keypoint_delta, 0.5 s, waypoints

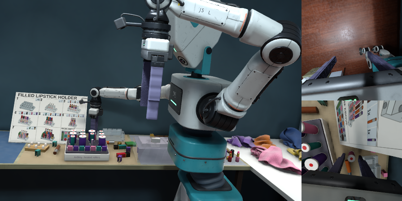R -295 555 1710, 0 100 1, 6 -1 100, 54. L 8 148 706, 0 100 0, -14 0 99, 128. Base. Camera 1390, 2 18 98, 100 -9 0

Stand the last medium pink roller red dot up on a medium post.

R500500501503500551497501445 L500500500 B500500500
